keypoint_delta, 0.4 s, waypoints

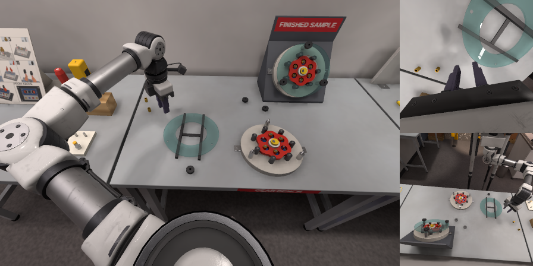R -134 455 503, 1 100 -1, 59 -1 -81, 29. Base. Head 3 50. Camera 548, 0 77 64, 100 0 0

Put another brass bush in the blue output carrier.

R431510559496500500500500504 B500500500 E499500
